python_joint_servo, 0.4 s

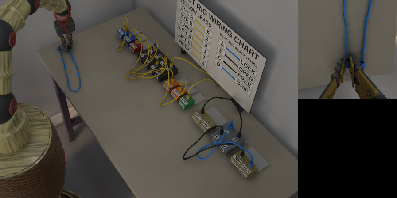R joints -71 36 50 50 7 37 -38, 245 674 24, -3 12 -99, -97 -24 0, 13. Torso joints 307. Base. Camera 378 -916 1502, 11 62 -78, 99 -17 1
arm.servo_j([-1.235, 0.621, 0.880, 0.879, 0.116, 0.652, -0.662])
arm.gripper.move(0.013)
torso.move(0.307)
base.move(0.000, 0.000, 0.000)

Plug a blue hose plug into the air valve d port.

arm.servo_j([-1.236, 0.576, 0.875, 0.904, 0.111, 0.676, -0.656])
arm.gripper.move(0.000)
